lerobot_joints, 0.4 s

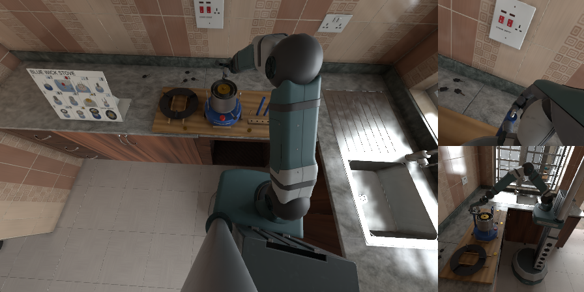R joints -23 39 93 4 31, 670 294 234, 5 36 -93, 100 -2 4, 5, tips 18 32 107, 18 59 109, 6 45 64. Torso joints 784. Base. Head 12 67. Camera -3 185 831, 38 8 -92, 20 -98 0
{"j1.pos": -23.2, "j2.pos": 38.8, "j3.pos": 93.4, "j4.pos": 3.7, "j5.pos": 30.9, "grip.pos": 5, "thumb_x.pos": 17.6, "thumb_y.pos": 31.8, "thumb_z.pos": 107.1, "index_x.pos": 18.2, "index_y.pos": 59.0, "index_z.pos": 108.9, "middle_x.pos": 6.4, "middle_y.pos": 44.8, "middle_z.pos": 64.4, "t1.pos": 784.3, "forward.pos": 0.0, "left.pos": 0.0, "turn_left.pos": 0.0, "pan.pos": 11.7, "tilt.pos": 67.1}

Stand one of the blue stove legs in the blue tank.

{"j1.pos": -23.2, "j2.pos": 39.1, "j3.pos": 93.4, "j4.pos": 3.4, "j5.pos": 31.0, "grip.pos": 9, "thumb_x.pos": 17.8, "thumb_y.pos": 28.2, "thumb_z.pos": 107.5, "index_x.pos": 17.9, "index_y.pos": 62.2, "index_z.pos": 108.8, "middle_x.pos": 6.4, "middle_y.pos": 44.8, "middle_z.pos": 64.3, "t1.pos": 784.3, "forward.pos": 0.1, "left.pos": 0.0, "turn_left.pos": 0.0, "pan.pos": 11.7, "tilt.pos": 67.1}
